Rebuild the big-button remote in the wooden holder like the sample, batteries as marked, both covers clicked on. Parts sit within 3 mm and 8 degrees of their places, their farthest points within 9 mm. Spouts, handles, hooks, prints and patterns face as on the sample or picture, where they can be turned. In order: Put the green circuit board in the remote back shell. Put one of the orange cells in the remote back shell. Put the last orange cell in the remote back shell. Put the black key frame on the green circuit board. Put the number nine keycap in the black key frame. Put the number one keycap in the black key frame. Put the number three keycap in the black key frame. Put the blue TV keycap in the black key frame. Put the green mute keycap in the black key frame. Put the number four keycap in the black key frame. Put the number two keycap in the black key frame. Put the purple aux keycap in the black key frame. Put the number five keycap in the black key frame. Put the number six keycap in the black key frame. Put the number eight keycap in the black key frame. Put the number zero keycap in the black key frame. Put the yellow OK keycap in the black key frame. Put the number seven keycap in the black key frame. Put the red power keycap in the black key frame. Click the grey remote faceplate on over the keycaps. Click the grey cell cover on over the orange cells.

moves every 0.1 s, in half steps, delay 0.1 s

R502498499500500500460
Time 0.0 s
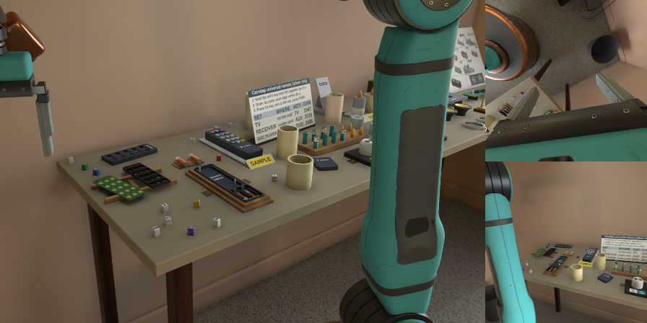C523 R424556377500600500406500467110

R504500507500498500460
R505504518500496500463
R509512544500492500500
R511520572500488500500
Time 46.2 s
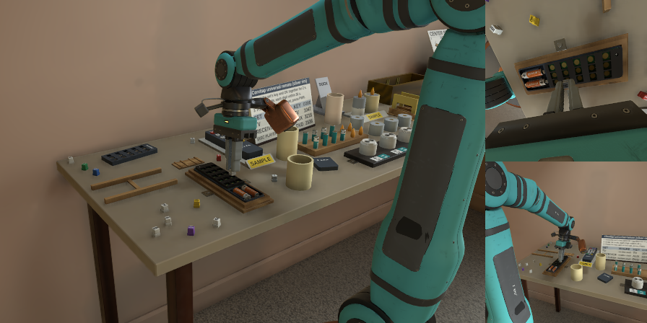C523 R499607484498598480439514578010

R499502498
R499506498
R499506498
R499508498
R499508498
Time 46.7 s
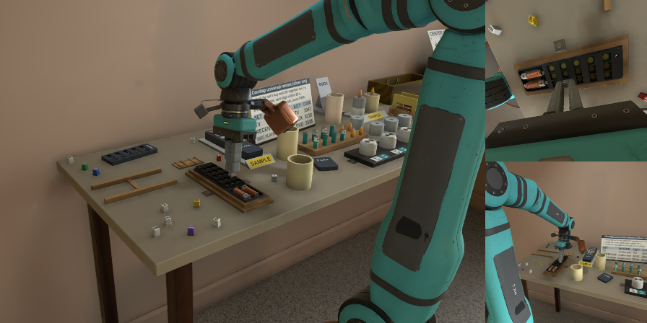C523 R499608484498598480439514578010

R502506499
R502504499501500502505
hold
hold
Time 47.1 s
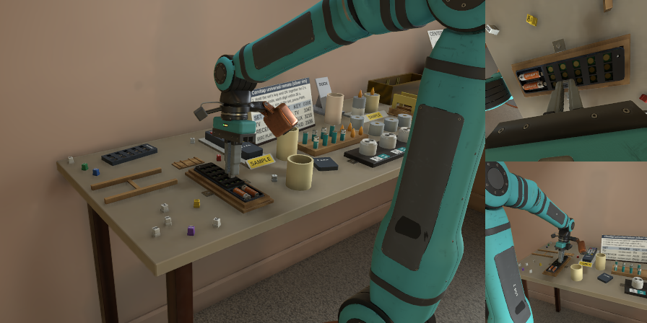C523 R499609484498598480439514578015

hold
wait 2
R502484499
R500470504502498499500
R489458531511492498500
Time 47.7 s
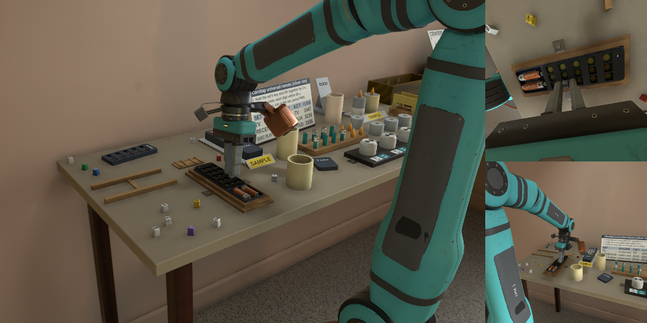C523 R499608484497598481439514578015

R475454561521486496500
R462464596533478493500
R453476616540472491508
R449488628545468488500
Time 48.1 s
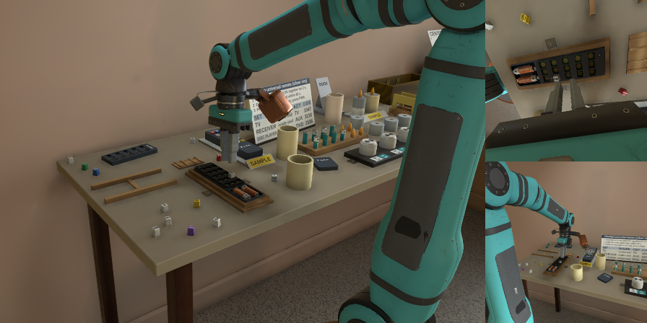C523 R495602494501600492433507574015

R448494634546468487500
R448498636548468486500
R449498638547468484500
R453498640544470483500
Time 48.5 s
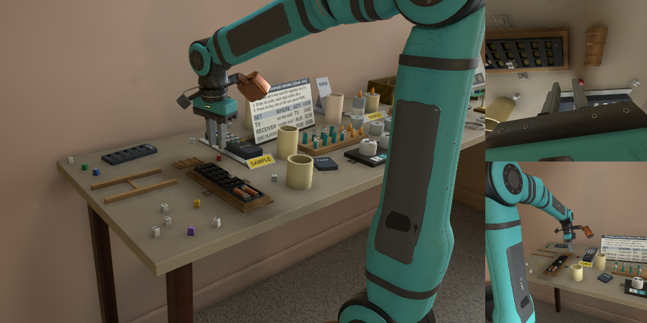C523 R487601515508598517421496562023

R462498644541472483500
R478498650535476484500
R495498654529480486500
R513498656522486490500
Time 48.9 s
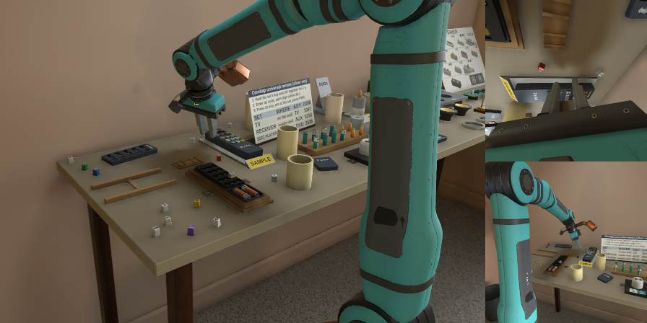C523 R481601535513592536413493549023

R529498655516490492500
R542498654513494494500
R549498654509496496500
R553500652508498497500
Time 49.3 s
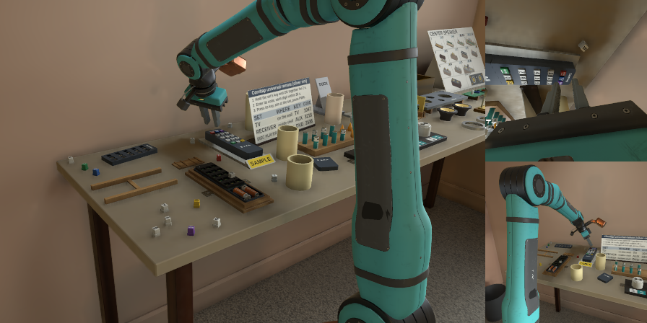C523 R484601562515587547409493542023

R553504649508498497500
R550516639
R544528624506496498500
R533536588
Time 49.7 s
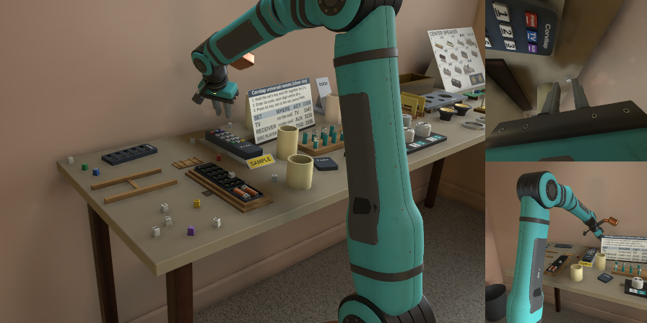C523 R492603585515586549409493540023

R521538555503498498500
R511526524
hold
hold
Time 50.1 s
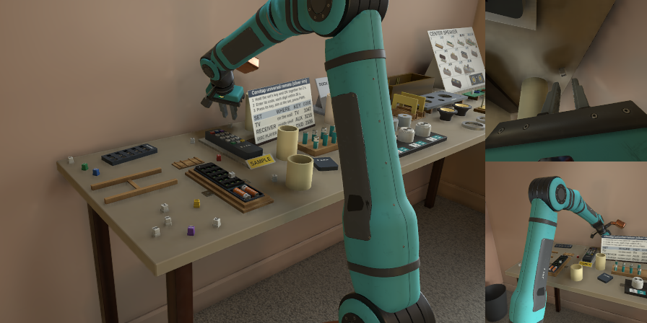C523 R495608594515585551408493539023

hold
hold
hold
R500508493
R499516487
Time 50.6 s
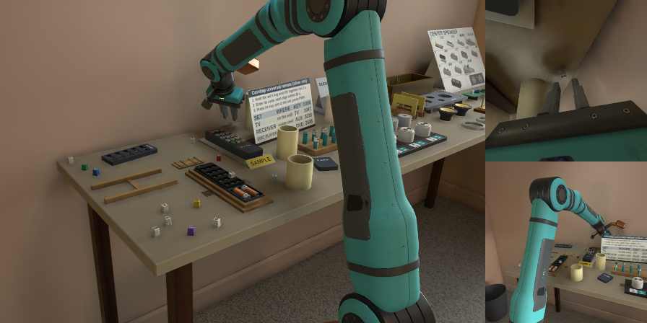C523 R495609595516585551408493539023

R499524487
R499524491
R501516497
hold
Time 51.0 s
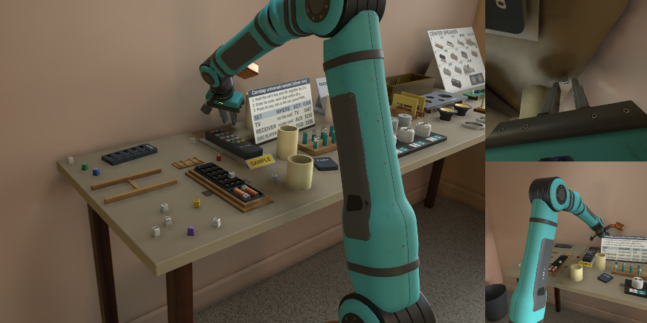C523 R495613593516585551408493539023

hold
R502498499501500502485
hold
hold
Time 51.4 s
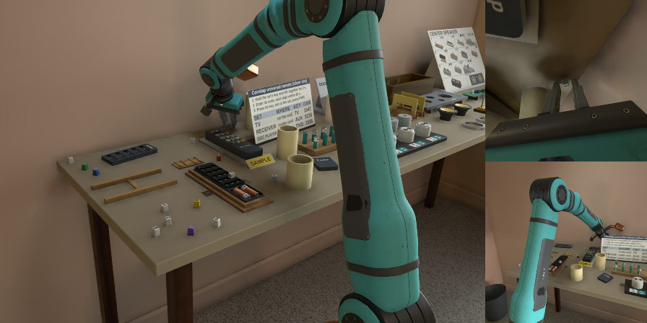C523 R495613593515585551408493539010

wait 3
R502484499
R502468496499502498500
R499442477497506499500
R496424450498514501500
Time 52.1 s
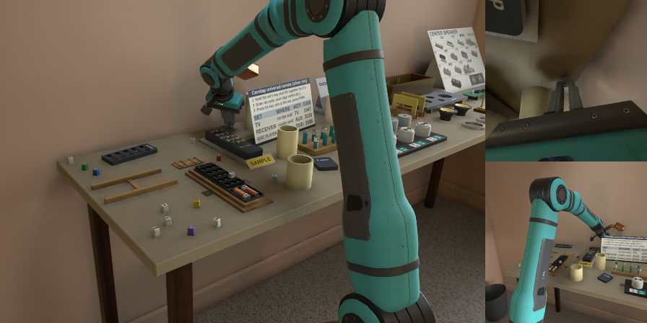C523 R495612593515585551408493539010

R493426412498524501500
R488442379498534501500
R486468357497540499500
R486486345497542499500
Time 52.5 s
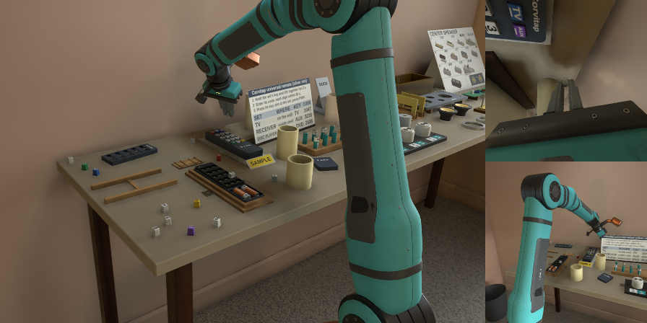C523 R493601580521585548414493551010

R485494341500542500500
R487498339500540500500
R487498339502536499500
R487498339501532497500
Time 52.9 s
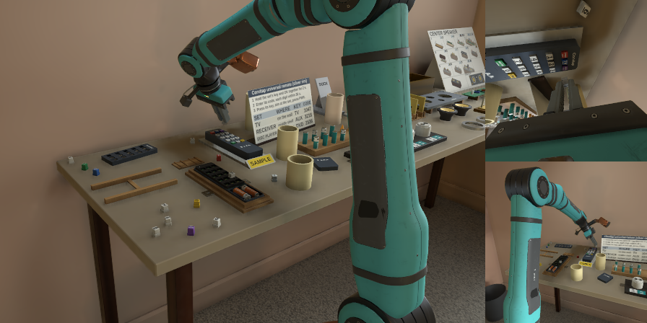C523 R491600555531585542428492569010

R486498338499524498500
R486500338499518498500
R487500337
R488500338
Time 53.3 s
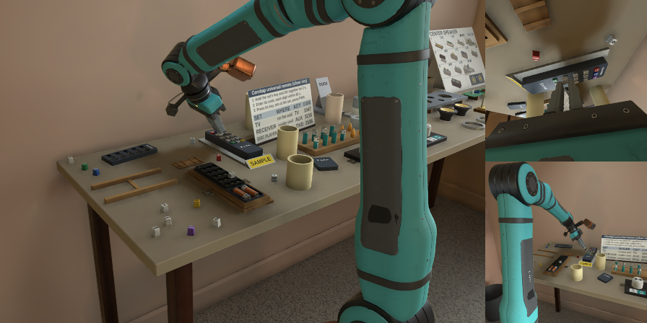C523 R488600530538584538438492578010

R488500338
R488502341
R486512349
R489522364
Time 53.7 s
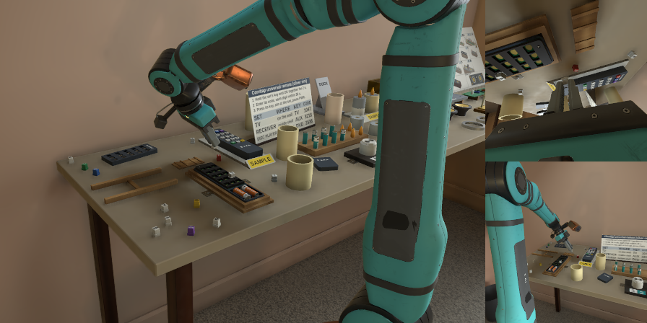C523 R486600505538584538439492579010

R493532400
R497534440
R499528472
hold
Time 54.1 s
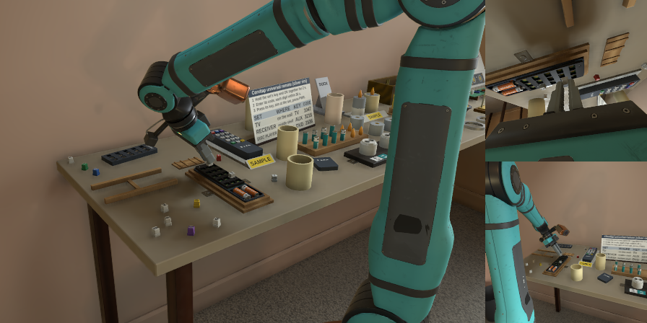C523 R485604490538584538439493579010

hold
hold
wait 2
R500498496
R500500496
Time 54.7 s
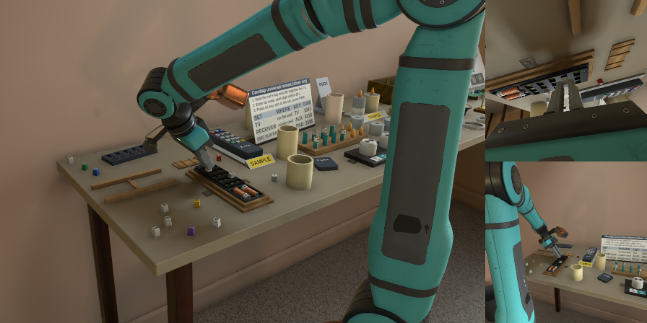C523 R484606489538585537439493579010

R500504496
R501508497
R502510499
R502508499
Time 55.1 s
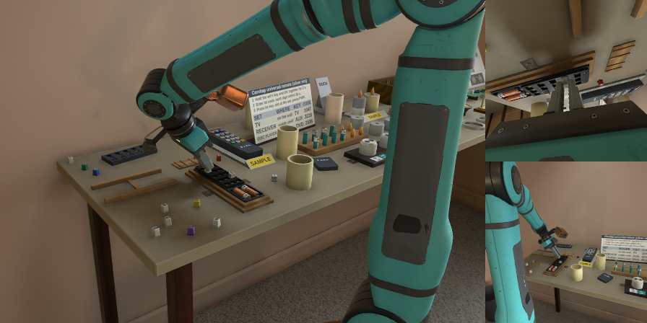C523 R484607488538585537439493579010

R502498499
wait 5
R503494501
R503492501
hold
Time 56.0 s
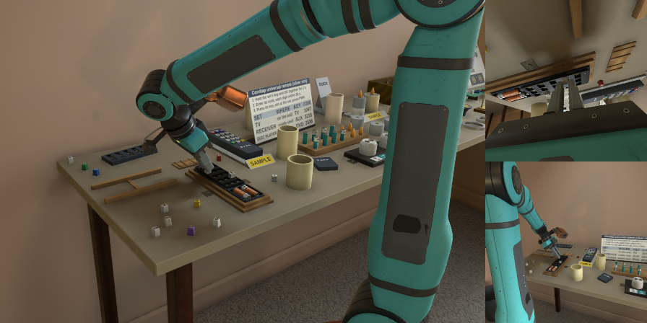C523 R484607488538584537439493579010

R502494499
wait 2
R503498501
R504498502
R505500504
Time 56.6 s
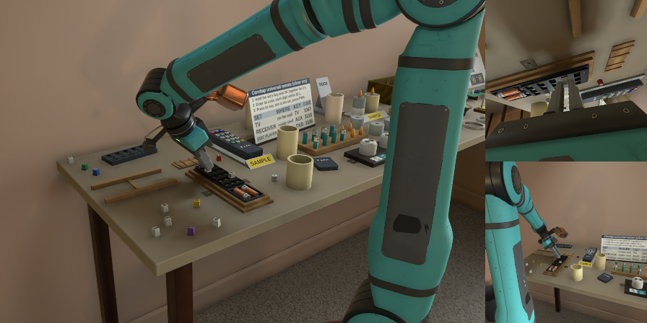C523 R484606488538585537439493579010

R504504502
R503506501
R502508499
R502506499
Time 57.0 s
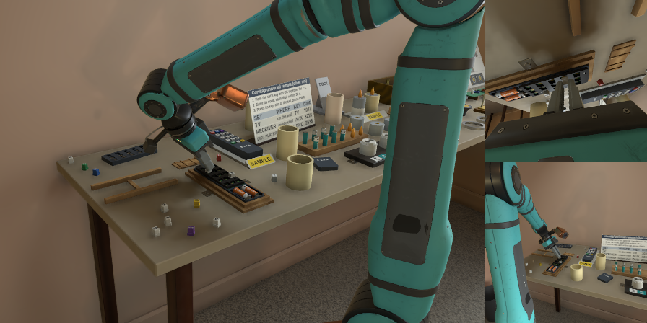C523 R484607489538585537439493579010

R502506499
R502502499500500500505
hold
hold
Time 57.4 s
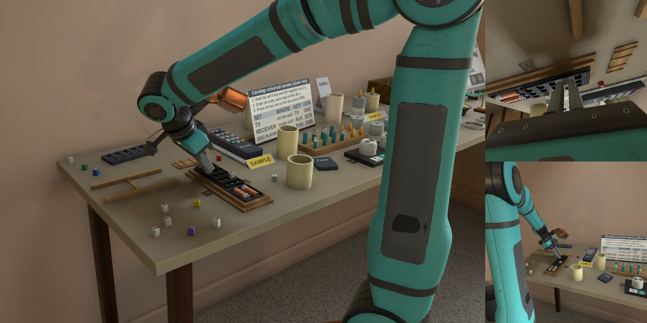C523 R484608489538585537439493579015

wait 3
R503484501
R504470507499500503500
R505446530496498505500
R507432559493496507510
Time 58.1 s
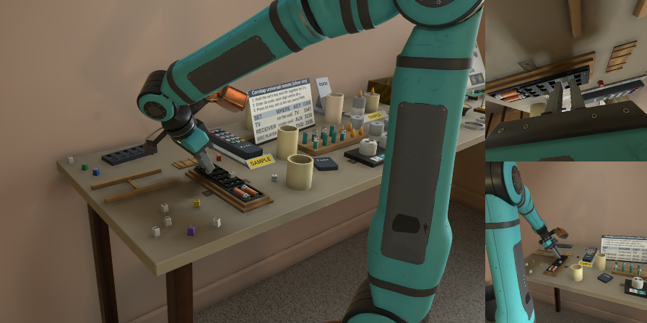C523 R484606489538585537439493579015

R509428594490494511500
R510432622487492513500
R511440638486490516500
R512444647485490517500
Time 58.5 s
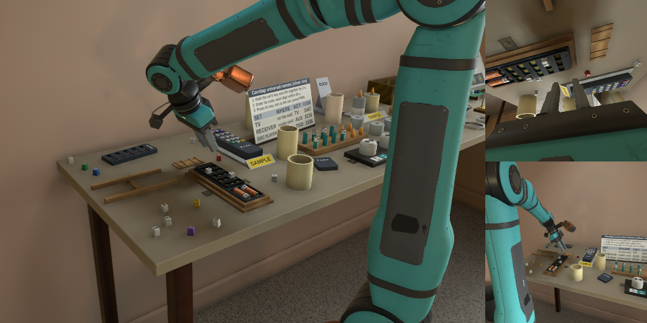C523 R485597501533588533437494578025

R514448651486490519500
R514450651486490519500
R514450651488490518500
R514452651488490518500
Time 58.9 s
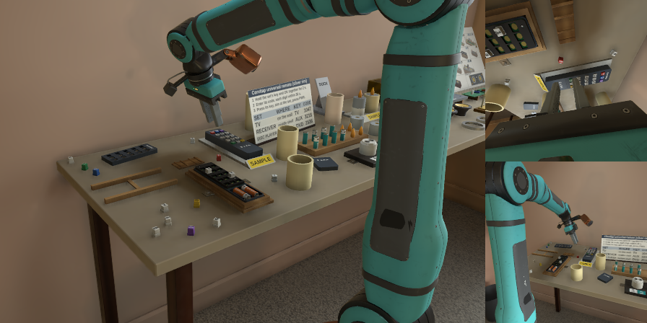C523 R487588528521594526433495574025

R518454650488490518500
R528458651488490518500
R543466648488490515500
R557474644490490514500
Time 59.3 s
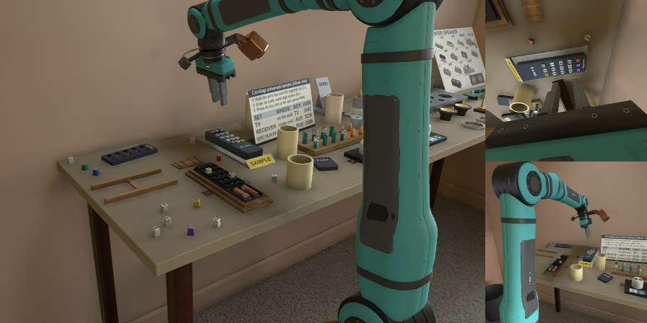C523 R489582548512597520430494571025

R572484637490490511500
R583490632492490510500
R592494628494492509500
R598498625494492509500
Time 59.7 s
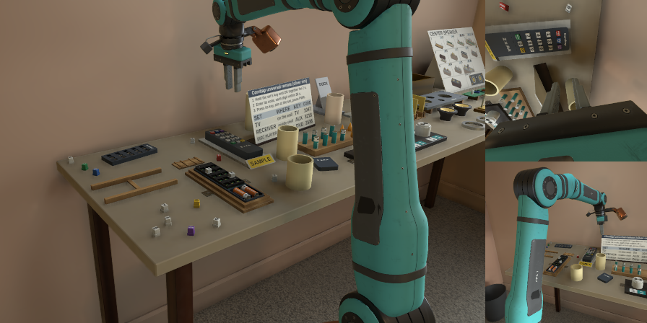C523 R501578574504599513426494567025

R599500624495492508500
R598502622494492506500
R598504622494492506500
R598508622493492507500
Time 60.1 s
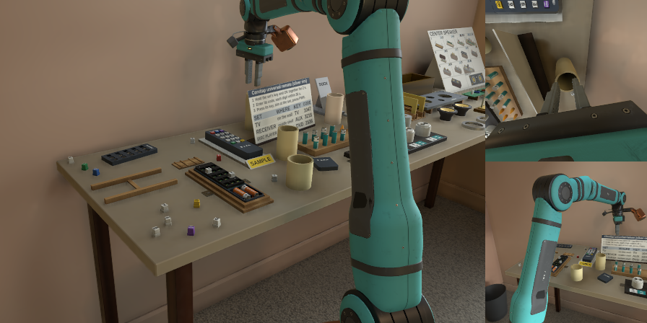C523 R516579594499600510423493564025

R594528616493492507500
R586554607494492506500
R566590584496492505500
R547614558499492503500
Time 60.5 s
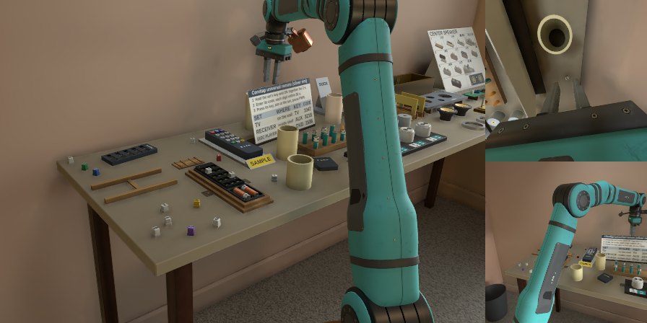C523 R529582610495600505421493561025

R526622533
R511612514500496500500
R502590503500496500500
R500564500
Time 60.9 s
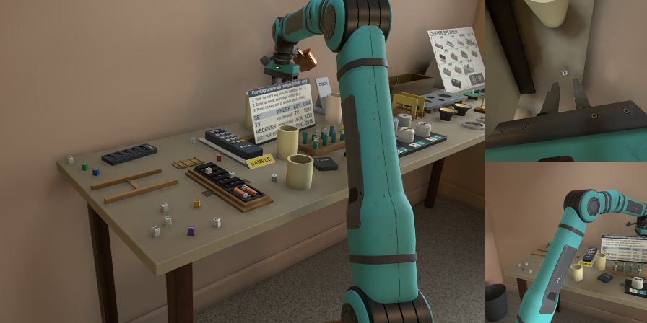C523 R535601618493600504419492558025

R499536498
hold
hold
hold
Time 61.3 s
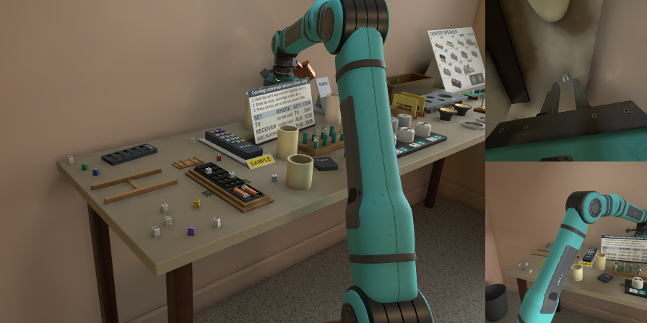C523 R535609618493600504418492557025

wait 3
R498498497
hold
hold
R494506494502494499500
R490516492502490499500
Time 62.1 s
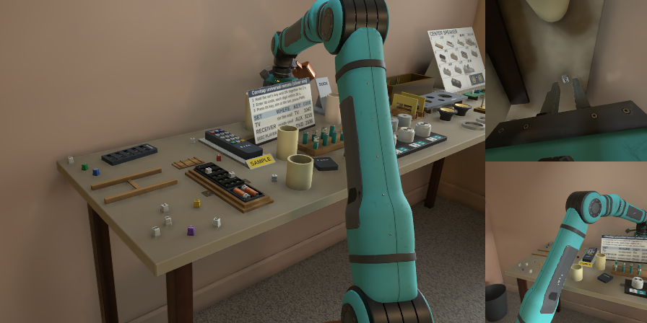C523 R535610618493600504418492557025

R490526492502490499500
R494526494
R498518497500496500500
R499508498
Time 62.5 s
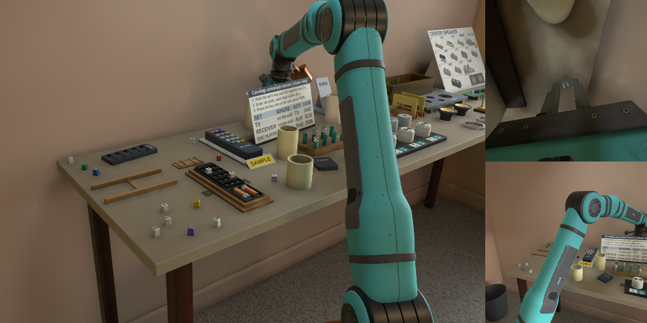C523 R534614617494600505415492553025

hold
R499498498500500500484
hold
hold
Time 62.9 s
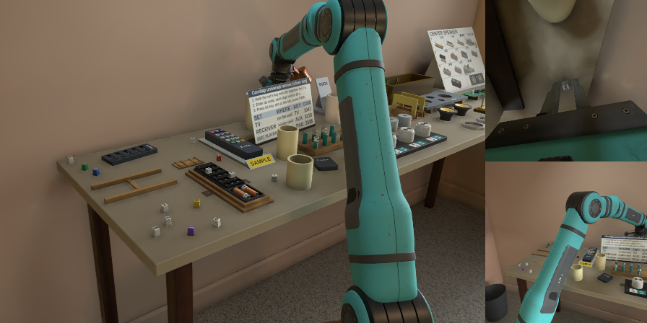C523 R534615618493600504415492552013

hold
hold
R499498498500500500497
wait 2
R502484499
R502466499
R502432499
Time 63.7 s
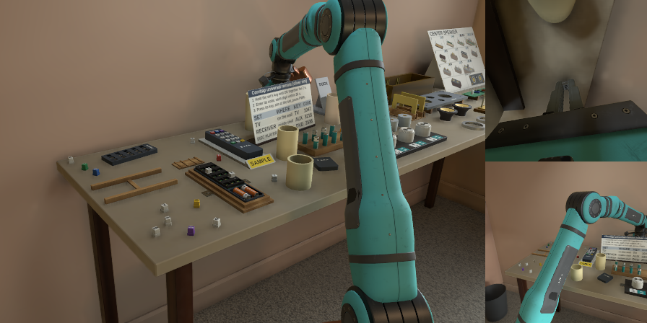C523 R534614618493600504415492552011

R501400497501502502500
R497370495
R491354487501500502500
R475354469500494500500
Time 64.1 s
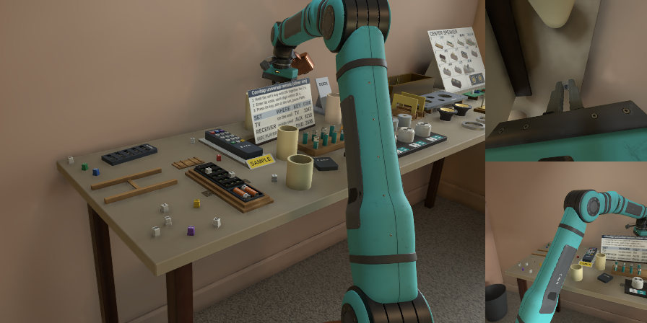C523 R534596617493600504416491553011

R455368446500488500500
R433400419500480500500
R415430398500474500500
R405462385500468500500
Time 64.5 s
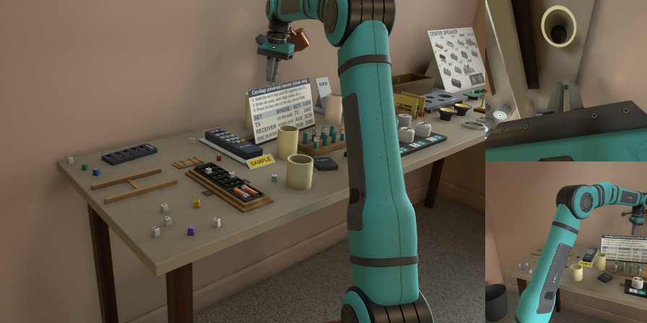C523 R527579609492600504412491547011

R399480380500466500500
R396490376500466500500
R398494375498466501500
R398496375498466501500
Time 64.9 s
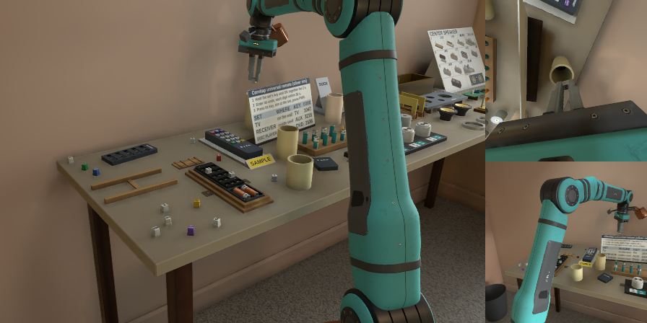C523 R511576590492600503405492530011

R400496374498466501500
R406500370500464500500
R416506366500462500500
R433516360500460500500
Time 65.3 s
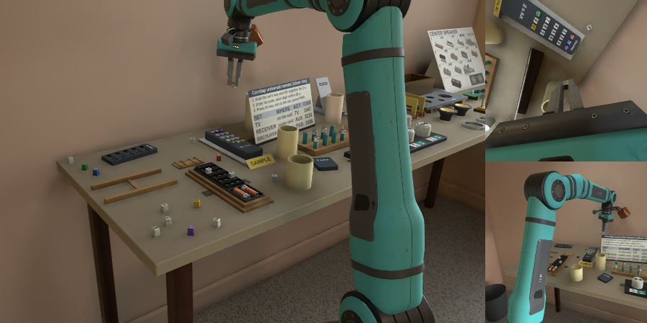C523 R493576568492600501401492509011

R450524353498458501500
R473534351498458501500
R490542349498458501500
R505548349500458500500
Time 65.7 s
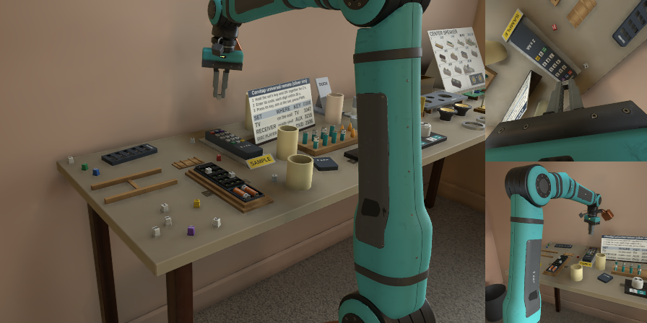C523 R487580548492600499401492488011

R509552349500458500500
R512552349500456500500
R513554351498456501500
R513554351498458501500
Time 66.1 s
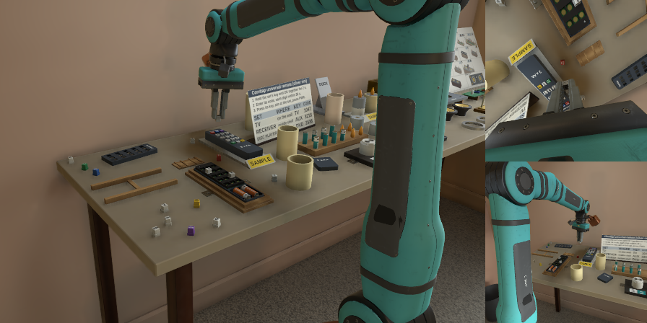C523 R488589524493600498406493465011

R514558355498458501500
R513562365500462500500
R512568385500468500500
R510562420498478501500
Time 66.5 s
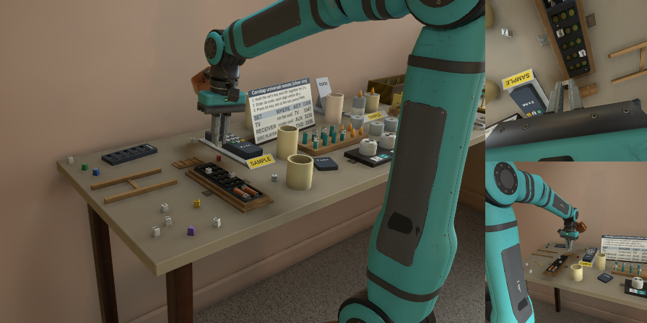C523 R490599502494600496417493445011

R506552453
R503532479498494501500
hold
hold
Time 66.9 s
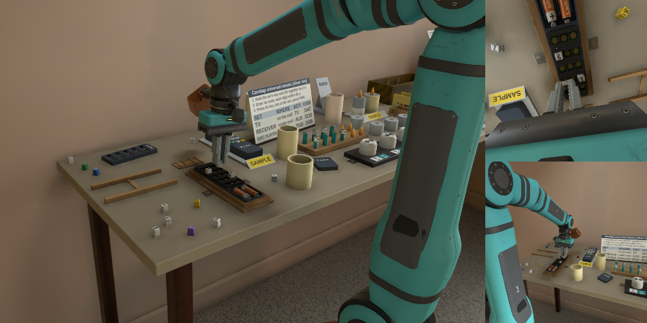C523 R491607494494600495421492439011

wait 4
R503498501
hold
hold
hold
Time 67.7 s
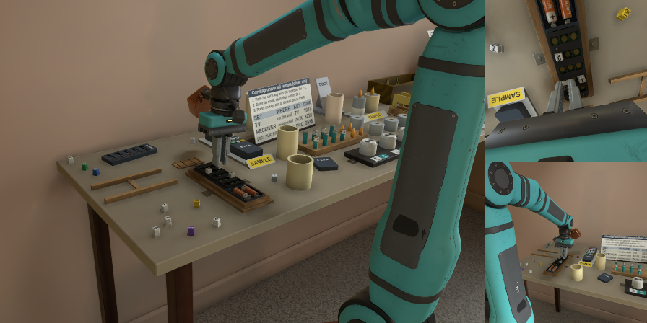C523 R491607494494600495421492439011

hold
R502500499
hold
R502504499
R502506499
R502508499
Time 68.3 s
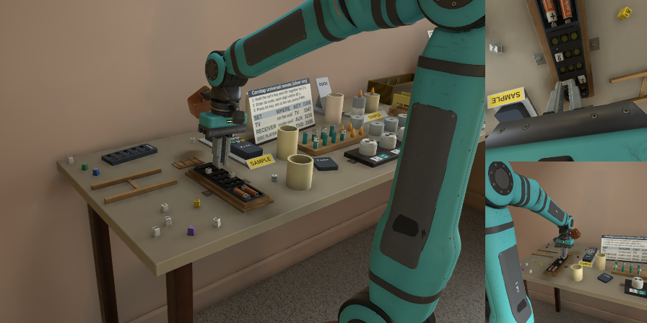C523 R491608494494600495421492439011

R500508500
R500506500
R500506500
R500502500500500500505
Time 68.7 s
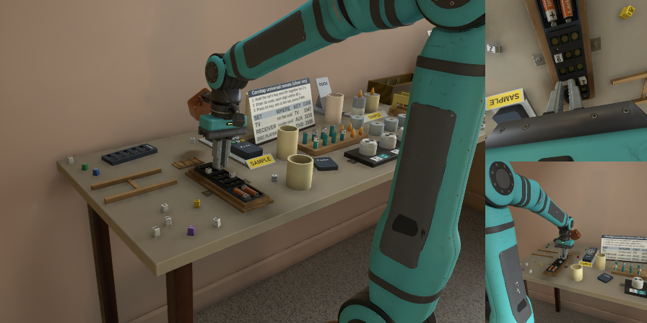C523 R491609494494600495421492439011

hold
hold
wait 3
R501484497500502500500
R496472498500506500500
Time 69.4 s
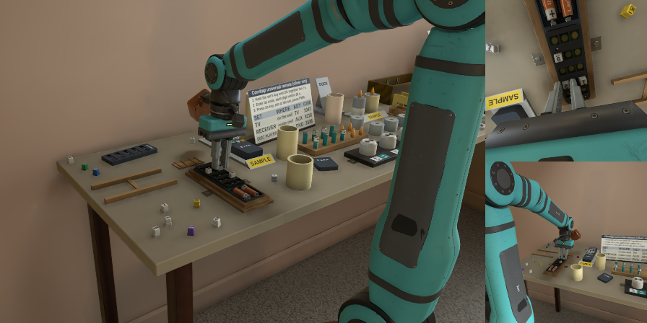C523 R491610494494600495421492439016

R471462500499530498500
R442462499498556497507
R412472500497584495500
R394482497497600492500
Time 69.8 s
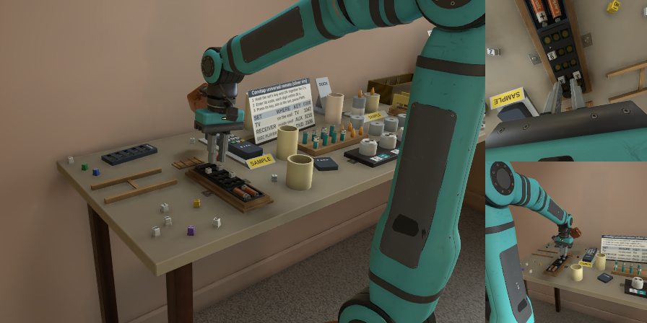C523 R487605494494600495414492449023

R385490498497608492500
R381494496497612492500
R380496499498614494500
R381498496498614494500
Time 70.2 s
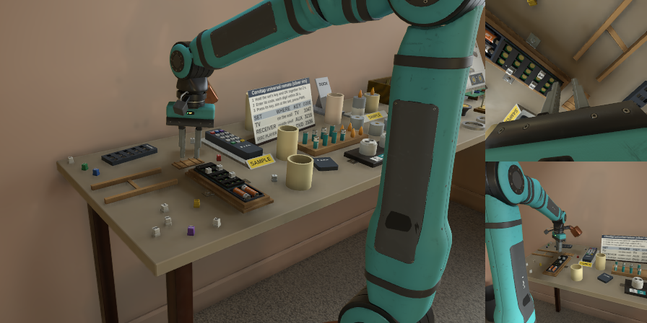C523 R467603494496600496401497511023

R382498498498614494500
R382498498500614496500
R382498498500614496500
R382498498501614497500
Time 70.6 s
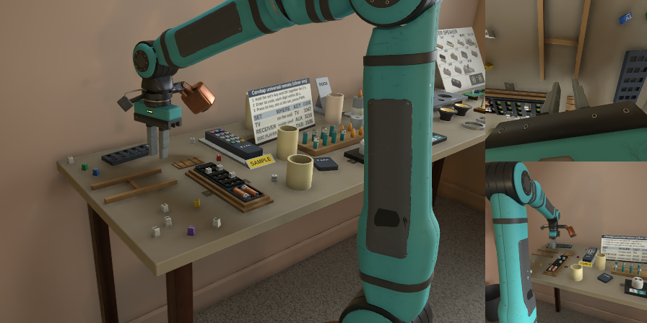C523 R448603494498600498426500567023

R382500498501612497500
R383502499501612497500
R389514498501606497500
R402526499499596498500
